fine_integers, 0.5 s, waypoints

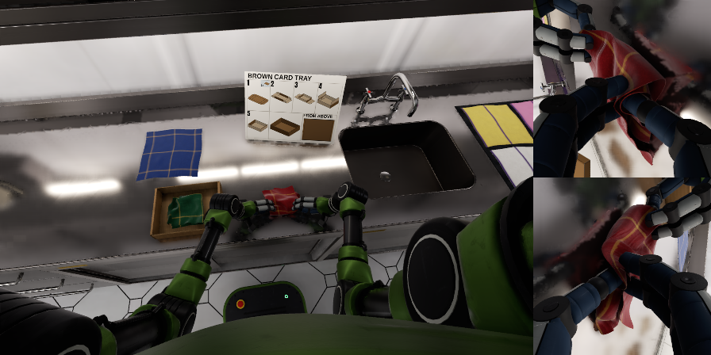R 433 -180 41, 30 83 -47, 24 42 88, 0, tips 0 -7 146, 12 6 148, -12 7 147. L 445 -79 41, 17 -86 -48, -2 49 -87, 0, tips 0 8 146, 12 -4 148, -12 -4 147. Base. Camera 97 -10 928, 48 -7 -88, -15 -99 0
43288,-17989,4054,5568,25278,15317,0,0,-689,14610,1151,608,14849,-1152,693,14745,44530,-7864,4135,-1538,25893,-15153,0,0,768,14586,1152,-354,14768,-1151,-366,14696,0,0,0

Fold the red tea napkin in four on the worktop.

44525,-18087,5500,6851,24771,16561,0,0,331,14177,1152,-401,14416,-1152,-228,14312,46625,-7717,6438,-3660,26413,-17571,52,0,-213,14192,1151,620,14338,-1152,375,14402,5,-12,-3
